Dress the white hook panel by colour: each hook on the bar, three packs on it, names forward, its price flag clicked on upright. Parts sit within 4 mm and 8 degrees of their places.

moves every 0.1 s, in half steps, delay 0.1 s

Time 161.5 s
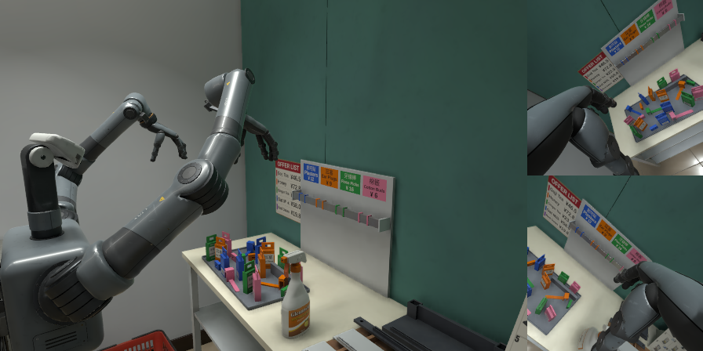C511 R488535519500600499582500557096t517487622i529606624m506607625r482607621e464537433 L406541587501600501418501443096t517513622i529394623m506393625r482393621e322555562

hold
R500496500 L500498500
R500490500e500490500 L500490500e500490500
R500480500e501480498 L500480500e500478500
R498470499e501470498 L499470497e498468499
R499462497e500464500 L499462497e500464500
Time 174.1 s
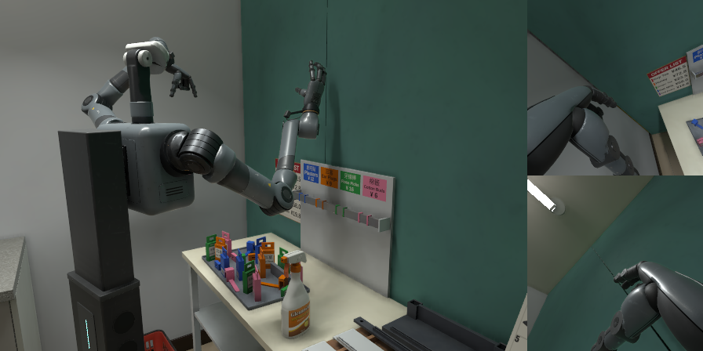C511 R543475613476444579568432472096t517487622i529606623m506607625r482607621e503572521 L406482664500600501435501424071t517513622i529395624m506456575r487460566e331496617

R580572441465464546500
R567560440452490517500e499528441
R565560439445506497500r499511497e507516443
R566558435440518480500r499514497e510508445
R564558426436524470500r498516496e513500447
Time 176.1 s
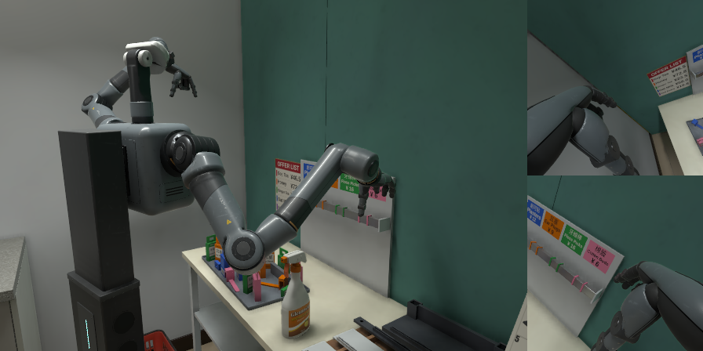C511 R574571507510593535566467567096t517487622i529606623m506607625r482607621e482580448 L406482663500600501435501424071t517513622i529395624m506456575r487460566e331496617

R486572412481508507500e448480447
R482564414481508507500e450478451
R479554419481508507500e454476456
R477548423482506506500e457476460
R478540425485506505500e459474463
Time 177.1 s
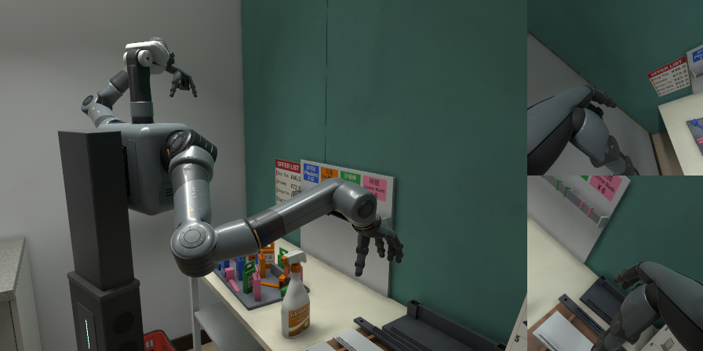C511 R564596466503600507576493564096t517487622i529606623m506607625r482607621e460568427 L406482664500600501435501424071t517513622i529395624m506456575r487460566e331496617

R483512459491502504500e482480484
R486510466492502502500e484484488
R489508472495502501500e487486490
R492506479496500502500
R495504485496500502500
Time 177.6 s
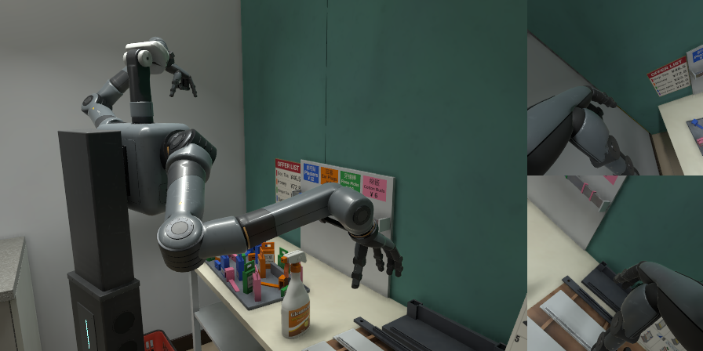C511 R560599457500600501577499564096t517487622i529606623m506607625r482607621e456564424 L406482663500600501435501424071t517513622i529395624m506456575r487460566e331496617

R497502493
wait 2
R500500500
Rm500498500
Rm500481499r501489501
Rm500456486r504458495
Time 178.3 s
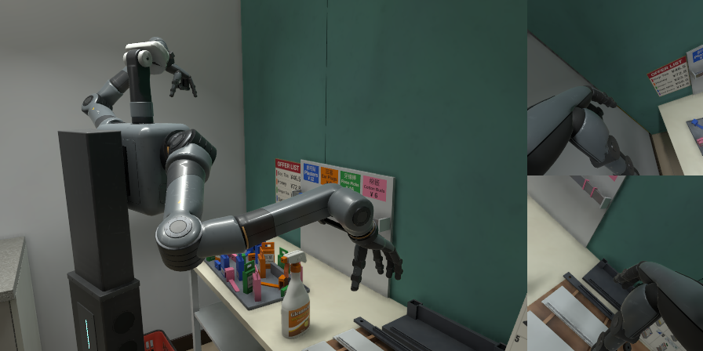C511 R560599456500600500577500563096t517487622i529606623m506594624r483599622e455564424 L406482664500600501435501424071t517513622i529395624m506456575r487460566e331496617

Ri500499500m500445464r505437468
Rm500460458r503450449
Rm500483470r501478455
hold
Rm500498494r500500492
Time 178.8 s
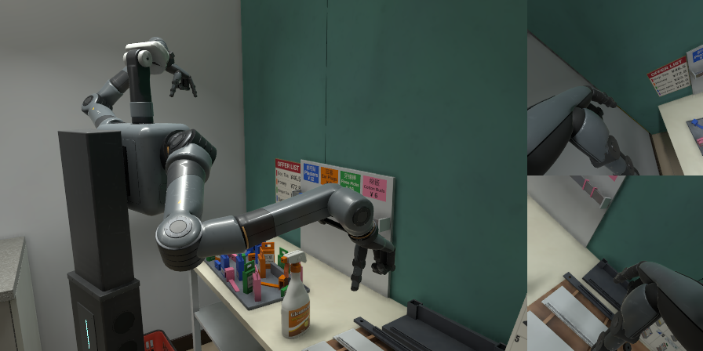C511 R560599456500600500577500563071t517487622i529605624m506544580r487540569e455564424 L406482664500600501435501424071t517513622i529395624m506456575r487460566e331496617

Rm500499495 Li500501501
L505510499500502500500t500494502i499511502
L513524498502506501500t500489502i498516502
L524550496503510502500t500488501i499513500
L536578494505516503500t500488500i499509499
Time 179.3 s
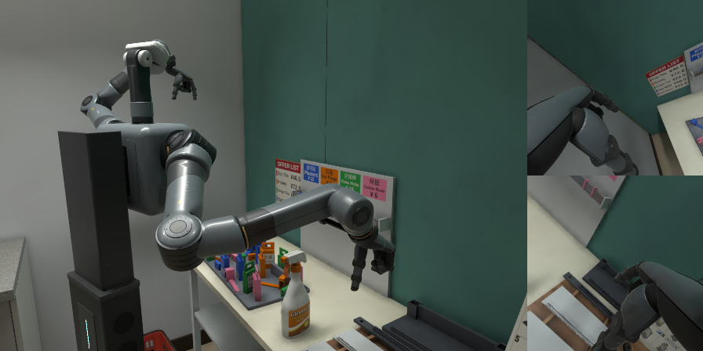C511 R560599456500600500577500563071t517487622i529605623m506543575r487540567e455564424 L409487663500600502432501427053t517503624i527410625m506456575r487460566e329496616

L547600491507522504500t500490500i499510500
L553608490508524502500t500489500i499511500
L553610490508524502500t500488500i500505500
L553612490508524502500i500504500
L553612490508524502500t500493500i499510499m500500499r500500499
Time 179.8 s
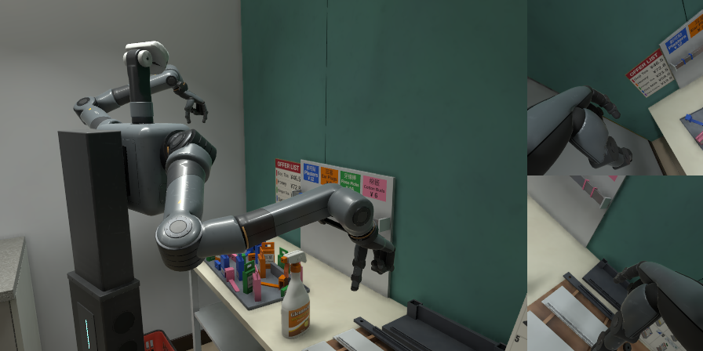C511 R560599456500600500577500563071t517487622i529605623m506543575r487540567e455564424 L423516661497599510418503443031t517486624i526421625m506456575r487460566e325499613

L553612490509524501500t500503500i500502500m500501500r500500501
L553610490509524501500t500502500i500501500r500500501
L553610490509524501500t500499500i501496501m500500501
L556612489509524501500i500498500
L556612489510524499500t500498500e527530533
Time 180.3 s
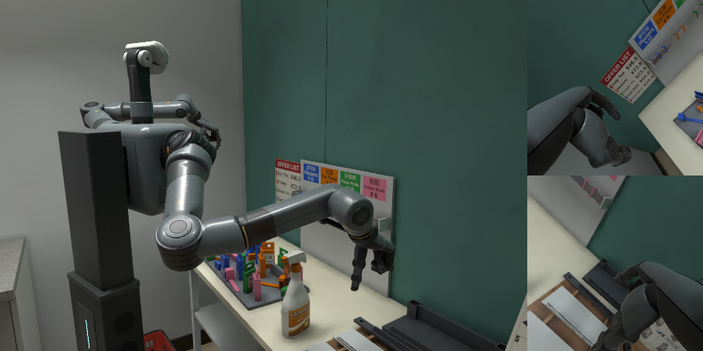C511 R560599456500600500577500563071t517487622i529605623m506543575r487540567e455564424 L437546659498598518407505463028t517485624i526424625m506456575r487460567e329505619

L553612490510524499500e531534533
L553610490510524499500
L553612490510524499500
L552612492510524499500
L552612492509524496500
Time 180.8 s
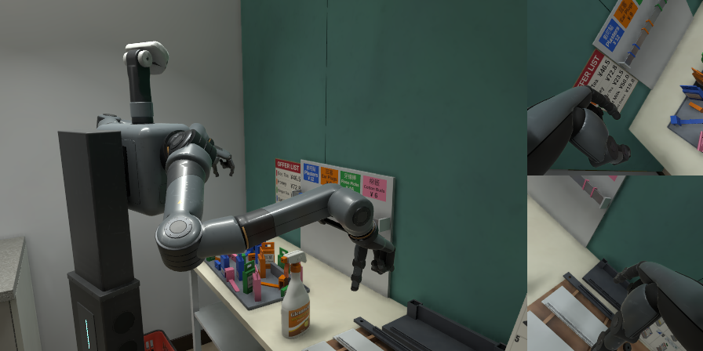C511 R560599456500600500577500563071t517487622i529605623m506543575r487540567e455564424 L452576657503596527401507486028t517484624i526423625m506456575r487460567e339518629

L552610492509524496500
L552610492511524497500
L552612492511524497500
L554612493509524496500e556574508
L554612493509524496500e557572502
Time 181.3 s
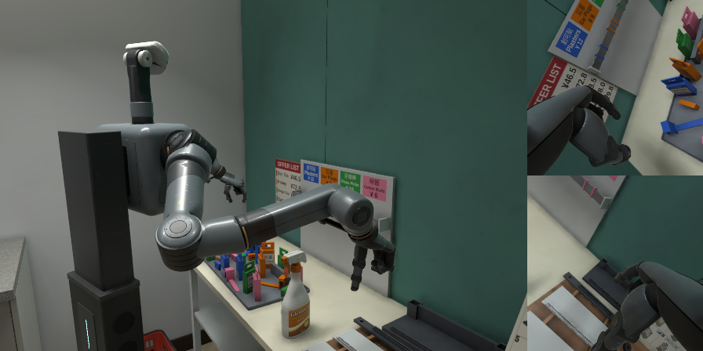C511 R560599456500600500577500563071t517487622i529605623m506543575r487540567e455564424 L467606654512594533401509509028t517484624i526423625m506456575r487460567e352538634

L551610494510522495500e557574495
L550610495509522494500e558574489
L537600497507518497500
L522582499504510498500
L508552502
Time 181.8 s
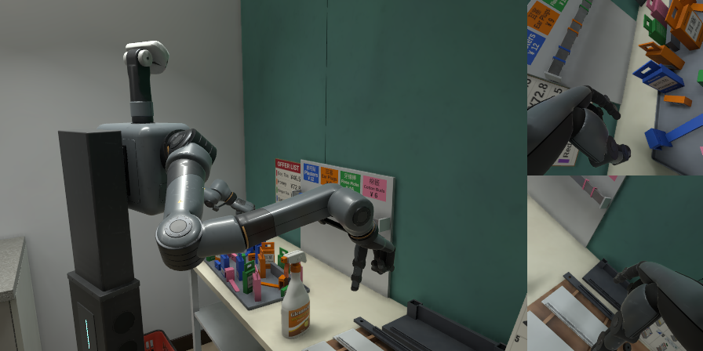C511 R560600456500600500577500563071t517487622i529605623m506543575r487540567e455563424 L478633653520591535404511527028t517484624i526423625m506456575r487460567e366554631

L502520504
L501502503
hold
L500500500
hold
L499502502
L498514503502500501500
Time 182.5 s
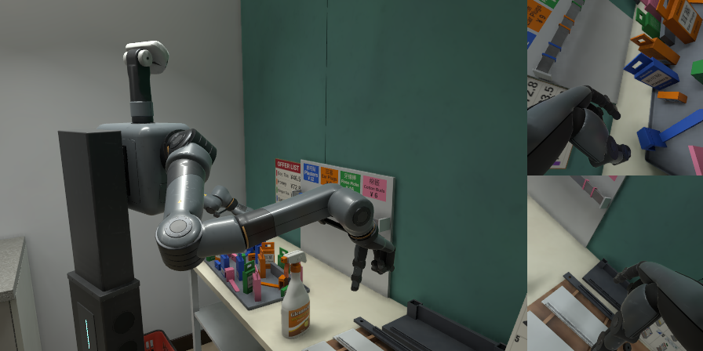C511 R560599456500600500577500563071t517487622i529605623m506543575r487540567e455563424 L478636653521591536404511527028t517484624i526423625m506456575r487460567e367557630

L498528503
L499538502
L499542502
L500540500
L500536500t500496500i500503500
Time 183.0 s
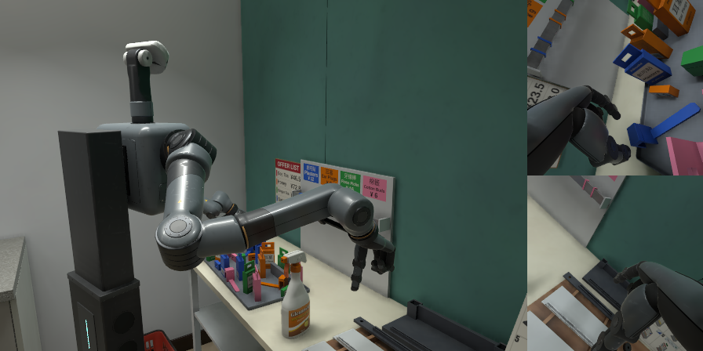C511 R560599456500600500577500563071t517487622i529605623m506543575r487540567e455563424 L478645654520591536404510527028t517484624i526423625m506456575r487460567e369563627

L498526499t500491500i499509500
L500516500t500488500i499512500
L500506500501500498500t500488500i499512500
Lt500498499i500502499m500500499r500500499
Lt501494498i499506498m500500497r500500498
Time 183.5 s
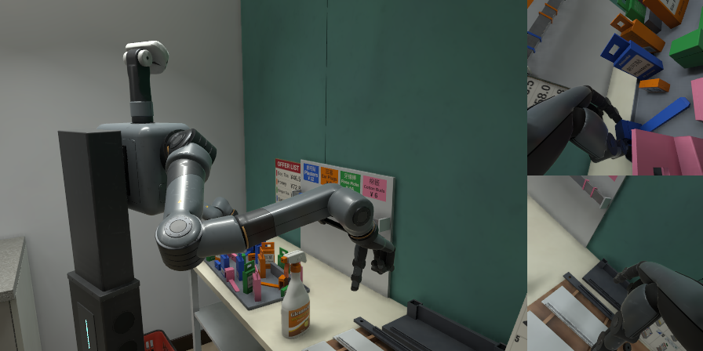C511 R560599456500600500577500563071t517487622i529605623m506543575r487540567e455563424 L478650654521591537404511527015t516476625i525432626m506456575r487460567e370566625

Lt502489497i499511496r500500497
Lt502488497i499512496m500500497r500500497
Lt502487497i499514496m500500497r500500497
L500496500i499513497m500500497r500500497
L500482500m500500497r500500497
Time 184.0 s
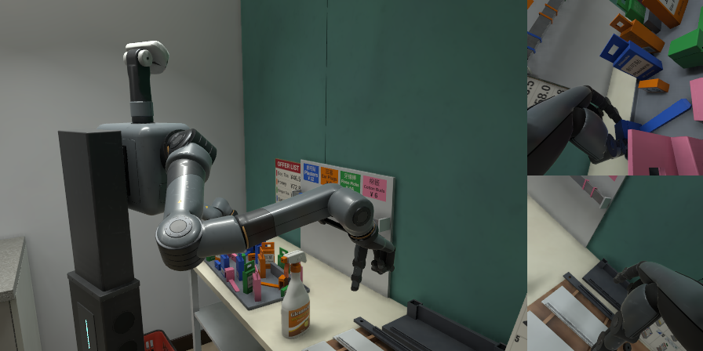C511 R560599456500600500577500563071t517487622i529605623m506543575r487540567e455563424 L478650654521591537404511527014t516475623i525433624m506456570r487460563e370566625

L502460501m500500497r500500497
L505432499
L510412495499504502500t503487497m500500497r500499497
L525402490499510502500
L542404481499516502500i499513496m500500497
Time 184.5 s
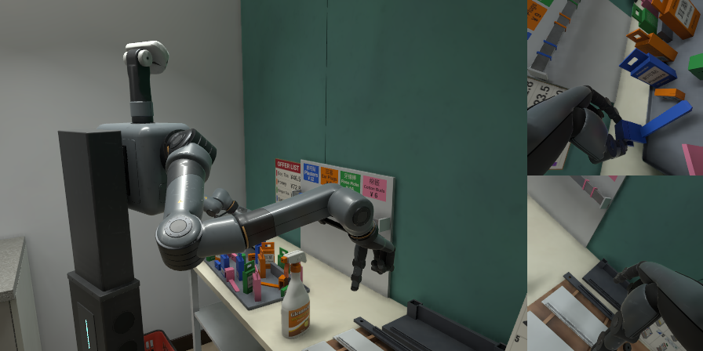C511 R560599456500600500577500563071t517487622i529605623m506543575r487540567e455563424 L480634653521591536405511529014t516475623i525433625m506456566r487459558e368552632

L561406474499520502500m500499498r500499499
L569412472499524502500
L555432475499520502500
L538454483499514502500e556424501
L529466487499510502500e550430495
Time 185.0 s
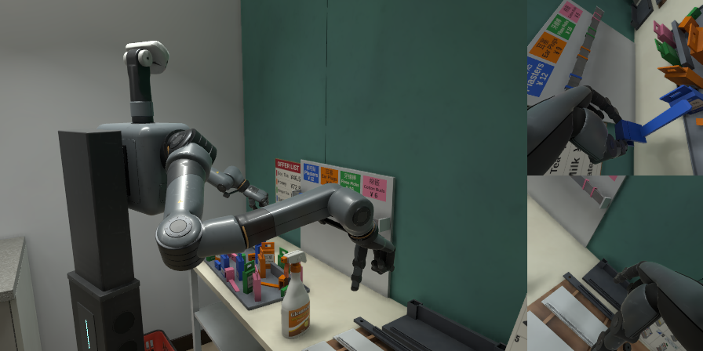C511 R560600456500600500577500563071t517487622i529605623m506543575r487540567e455564424 L495612646526591531412510545015t516475623i525433625m506455564r487458557e384528637

L528464489500510500500e554424488
L527464491500510500500e554430484
L539456486500512500500e535470489
L555440475499516502500e520508494
L564428469498522503500e525528494
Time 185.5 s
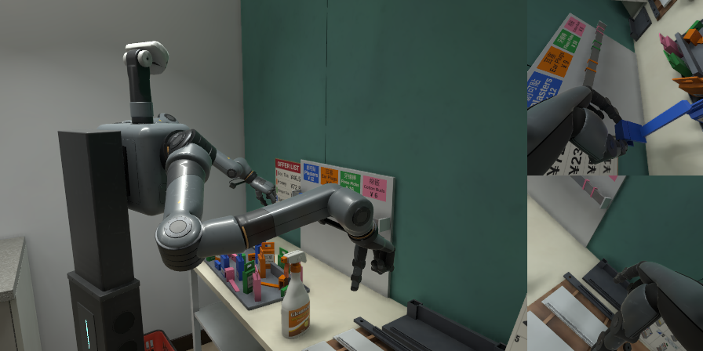C511 R560600456500600500577500563071t517487622i529605623m506543575r487540567e455564424 L504601642530591528417510555015t516475623i525433625m506455564r487458557e394517634

L571416468498526503500e543524487
L575412469499528502500e558514477
L580416469499526502500e573506465
L579426478499522502500
L573452495500516500500
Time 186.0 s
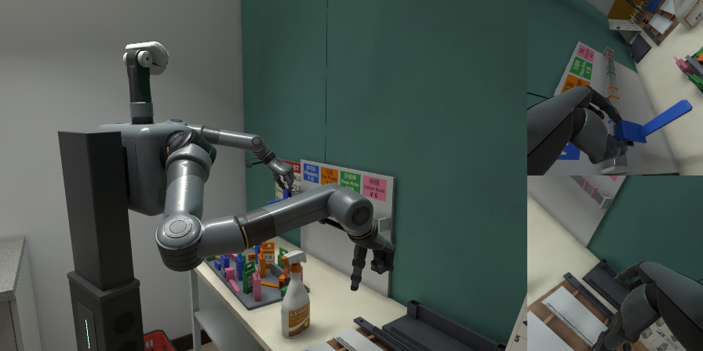C511 R560599456500600500577500563071t517487622i529605623m506543575r487540567e455564424 L525579634534592520432509573015t516475623i525433625m506455564r487458557e411521626

L564480511500510500500t504487497r500499499
L545498518
L526506518
L512504515
L503500507
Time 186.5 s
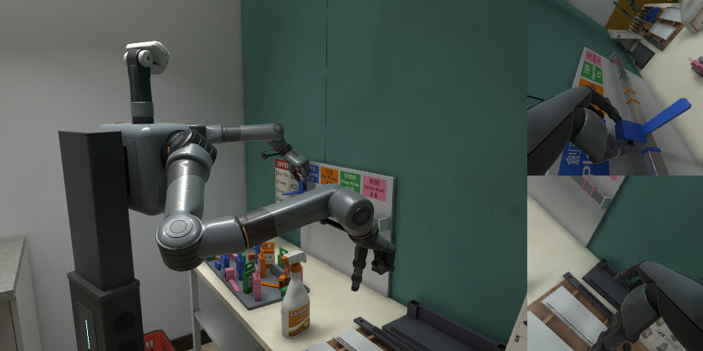C511 R560600456500600500577500563071t517487622i529605623m506543575r487540567e455564424 L537576636534592516437510577015t517475624i525433625m506455564r486457556e430525610

hold
hold
hold
hold
L500502500
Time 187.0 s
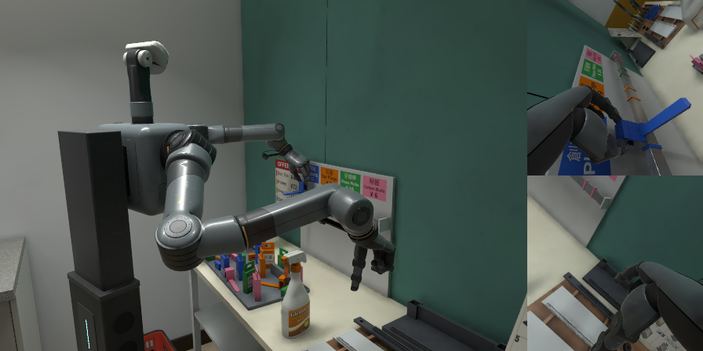C511 R560599456500600500577500563071t517487622i529605623m506543575r487540567e455564424 L537576637534592517436509577015t517475624i525433625m506455564r486457556e430525610

L500504500500498500500
L500508500
L501510503499498502500
L502518501
L501522498
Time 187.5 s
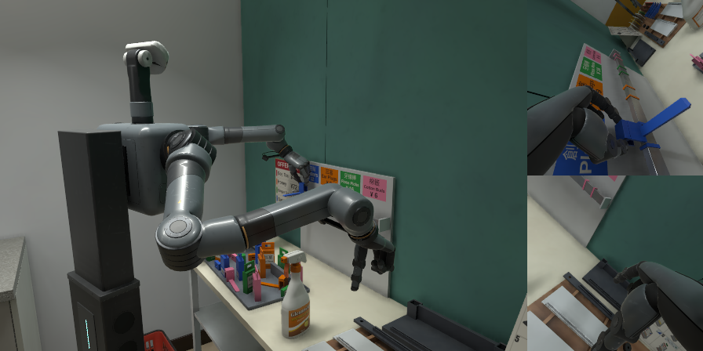C511 R560599456500600500577500563071t517487622i529605623m506543575r487540567e455564424 L537578637534593517435509576015t517475624i525433625m506455564r486457556e432526607

L500524500
L500522500e515508476
L501522498501500498500e515516476
L499524497500500500500e508528486
L497524498e495534504
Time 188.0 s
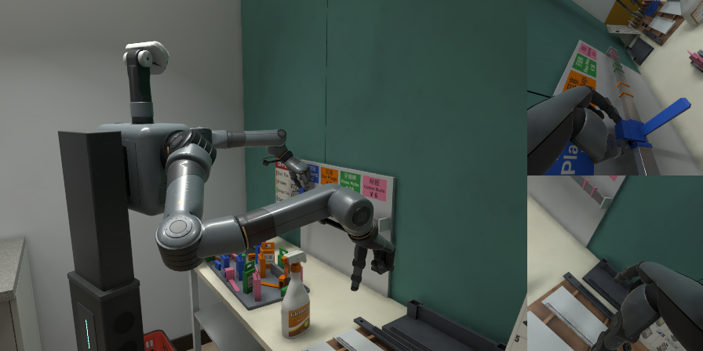C511 R560599456500600500577500563071t517487622i529605623m506543575r487540567e455564424 L538584637534592517436509576015t517476624i525433625m506455564r486457556e434530603

L497516501e484532514
Le485520512
hold
hold
hold
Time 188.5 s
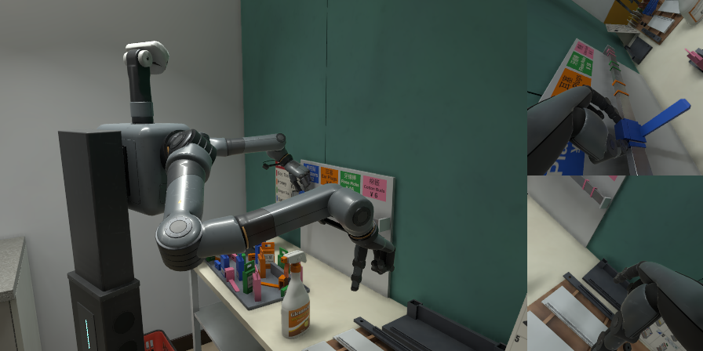C511 R560599456500600500577500563071t517487622i529605623m506543575r487540567e455564424 L538587637534593517435509575015t517475623i525433625m506455564r486457556e432534605

R504492516500498500500 Lt501493499i499507499
R509484538500496500500 L501500503t500499500i500500501
R518472570500490500500 Lt500501500i500499500
R524462595500486500500 L500500500t500502500i500499499e508490491
R521460611500484500500 Lt500502500i500498499e502496497
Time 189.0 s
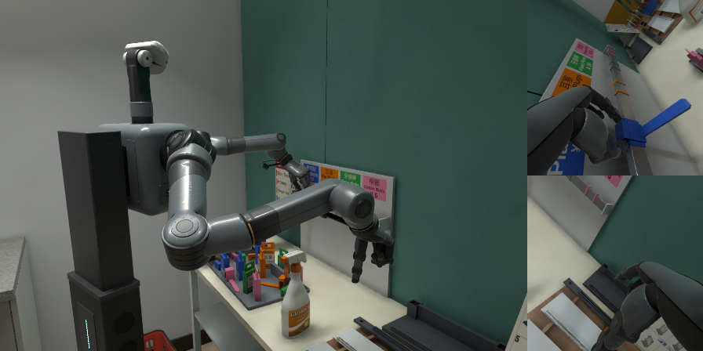C511 R562595467500600500574500567071t517487622i529605623m506543575r487540567e463563425 L537587637534593518435509575017t516477624i526431625m506455564r486457556e434533603

R511466617500482500500 L502498501t500503500i500498500e489508510
R496476610501480498500e548492513 L496486500t501508500i501493500m500501504r500501504e463536541
R484484603501480498500 L485476493m500500506r500501505e445546555
R473490601501478498500 L466472494498496499500t500504500m500500506r500501505e430550565
R461498605502476501500 L445480497499492502500i500499500m500500506r500501506e416554564
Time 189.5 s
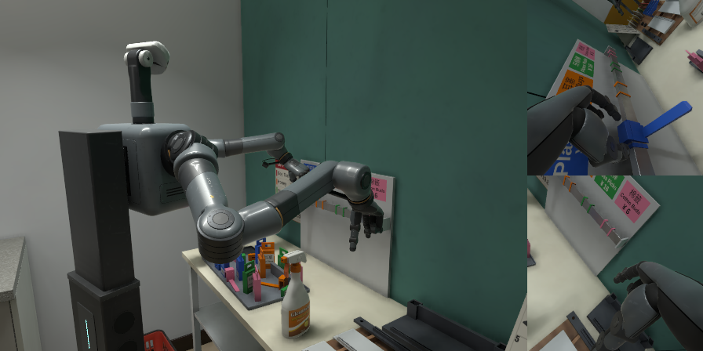C511 R562589496500600499561500579071t517487622i529605623m506543575r487540567e477561428 L536583636533593518435509575028t517484624i526424625m506456568r487458560e423541614

R455502608502476501500 L424492505498486503500m500501505r500501505e404556561
R451504615500474500500 L403510516497478505500r500501504e389560554
R449504619501474498500 L390526527497472505500m500500502e379556545
R446504619503474499500 L384530532497468505500
R444506618502478501500 L382532531494468506500
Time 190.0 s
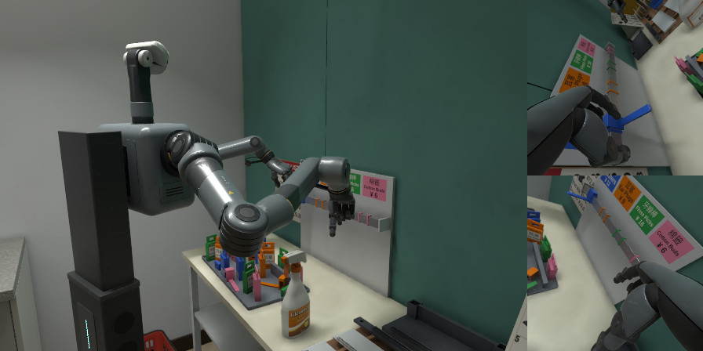C511 R549590526500600500541500591071t517487622i529605623m506543575r487540567e490560435 L511585641526594523421507561028t517484624i526424625m506456574r487460566e393556627

R442506617502484501500 L383532530494468506500
R442504617t500505501i499490501 L385532531494468506500
R438504617503500499500t500510502i499484502 L386532533493468507500
R436504616503508499500t500511501i499485501 L385532535493470507500
R435504615503516499500t500512500i500494500e539542594 L383532534494470506500
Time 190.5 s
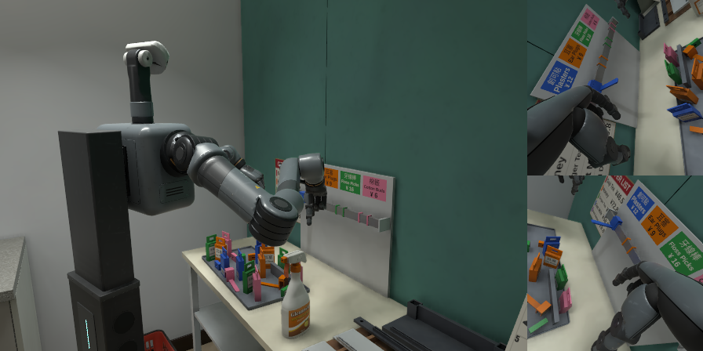C511 R533591557500600499533501594057t517494623i528592625m506543575r487540567e505562451 L479594649514596524406505534028t517484624i526424625m506456575r487460566e363562627

R430502614503522499500t500510500i500496500e529552609 L383534534494468506500
R428502613503528499500t500509501i499491500m500500499r500500499e519554622 L383534534494468506500
R428504611503534499500t500503500i500498500m500501500r500501500 L386532533494468506500
R426504610503536499500 L391532532493470503500
R427504608501536498500m500500501r500500501 L406526527493474503500
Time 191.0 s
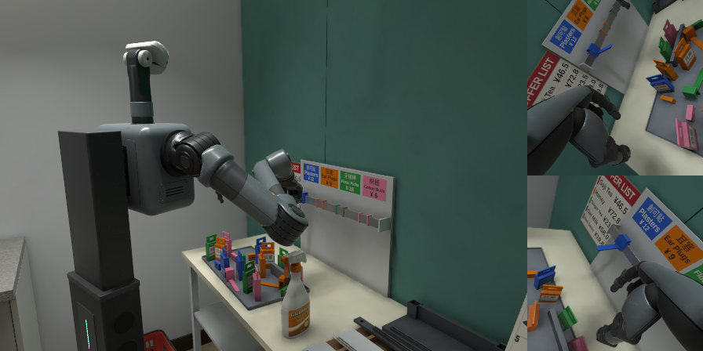C511 R514592587500600501555499583040t517507624i527584625m506544574r487540566e509575485 L447603657503598521400502505028t517484624i526424625m506456575r487460566e336559619

R427504608501536498500 L434518520496482502500
R431510601501534498500 L462512512499490502500
R440520590500530500500 L485506505499496502500
R452532574502524501500
R464546555503518499500
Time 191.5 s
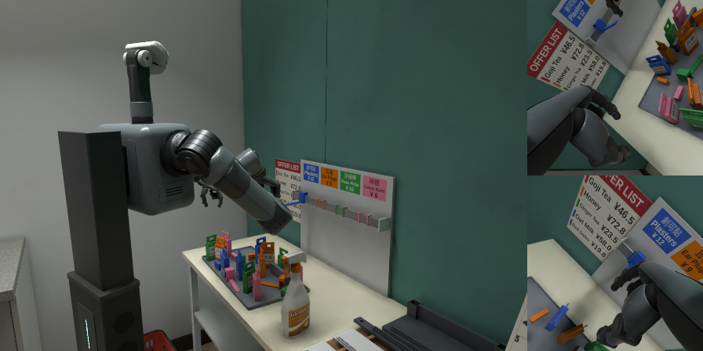C511 R496596614501600500578499562042t517506623i527586625m506544575r487540567e499578518 L434607661500598519400501493028t517484624i526424625m506456575r487460566e329557616

R474562535503514499500e473506528
R486574519
R496582507500502500500
R500586500 L501500498
R500576500
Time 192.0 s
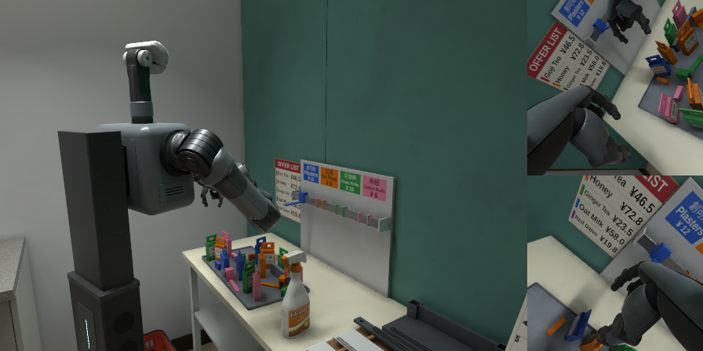C511 R492617621502600501583498555042t517506623i527586625m506544575r487540567e493581520 L435607661499598519400501493028t517484624i526424625m506456575r487460566e329556616

R500554500
R500530500
R499512497
hold
R501500498
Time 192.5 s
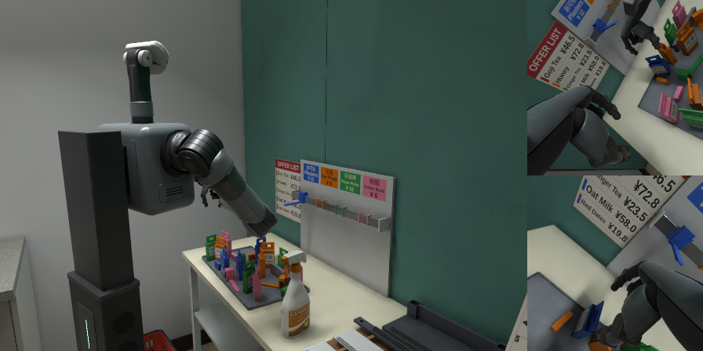C511 R491625621502600501583498555042t517506623i527586625m506544575r487540567e492583519 L435607661499598519400501493028t517484624i526424625m506456575r487460566e329557616

hold
R500502500
R500508500
R500518500
R501530498e501502498
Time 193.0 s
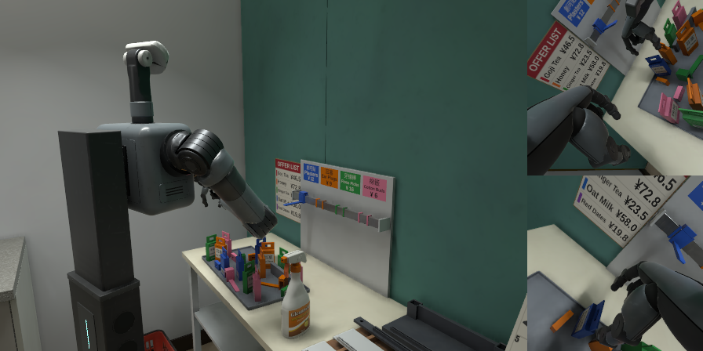C511 R492628621502600501583498555042t517506623i527586625m506544575r487540567e491583519 L435607661499598519400501493028t517484624i526424625m506456575r487460566e329557616

R501540498e500502496
R503544499
R500546500
R500546500502500501500
R498538499t500505500i500495500
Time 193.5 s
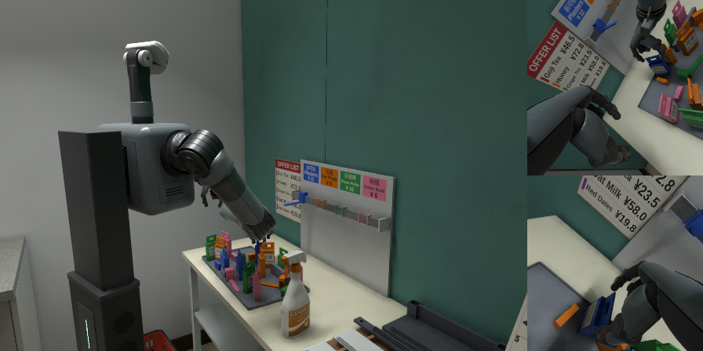C511 R492639621501600501583498555042t517506623i527586625m506544575r487540567e490585518 L435607661499598519400501493028t517484624i526424625m506456575r487460566e329557616

R499526497t500510500i499490500
R501514498t500511500i499488500
Rt500510500i499490500
Rt500498500i500499500
R500502500t501502500i500495499m500500498r500500498
Rt501507499i499491498m500500497r500500497
Rt500509499m500500497r500500497
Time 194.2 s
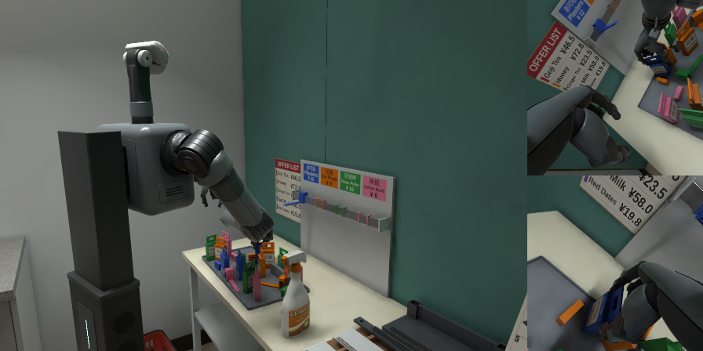C511 R492642621501600502583498555031t517512624i526577625m506544574r487540566e489585518 L435607661499598519400501493028t517484624i526424625m506456575r487460566e329557616

Rt501512499i499489499m500500497r500500497
R498488499500496500500m500500497r500500497
R497464498500488500500m500500497r500500497
R493450493500474500500i499489498m500500497r500500497
R481456489500450500500e548482464
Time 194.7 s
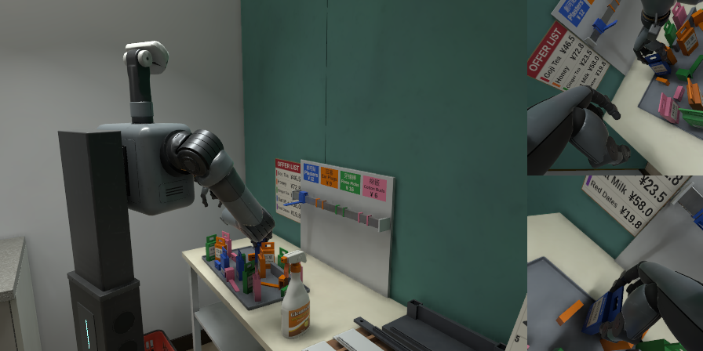C511 R491638621501600502580498560030t516514624i526576625m506544569r487540561e492585515 L435607661499598519400501493028t517484624i526424625m506456575r487460566e329557616

R478476486500438500500m500500497r500501497e552478461
R481498489500444500500e539482467
R486518492500462500500t502511499m500500497r500501498e520490479
R492532498500482500500
R497530501
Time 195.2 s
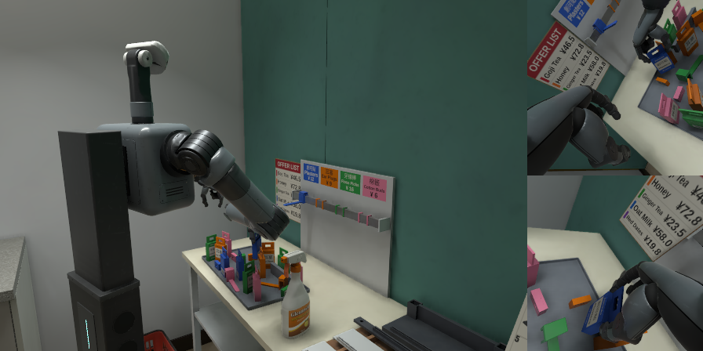C511 R487636618501600502547498588030t516513624i526576625m506544565r487541557e500581508 L435606661499598519400501493028t517484624i526424625m506456575r487460566e329557616

R500516500m500501499r500501499
R500504500
hold
hold
R500502500
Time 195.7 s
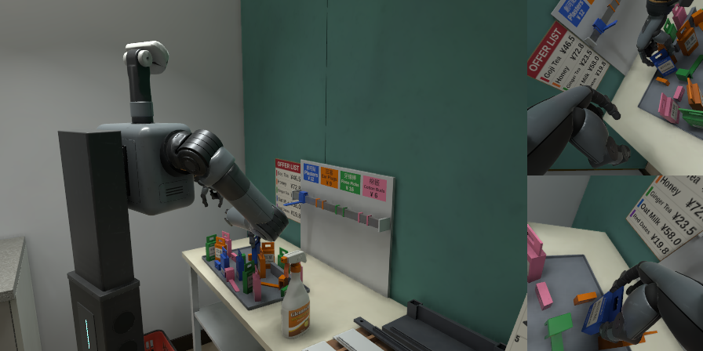C511 R487639618501600502546498589031t516513624i526576625m506545564r486542556e499582508 L435607661499598519400501493028t517484624i526424625m506456575r487460566e329557616

R500506500500502500500
R500512500500504500500
R497514501501504503500
R497512501
R500508500500502500500
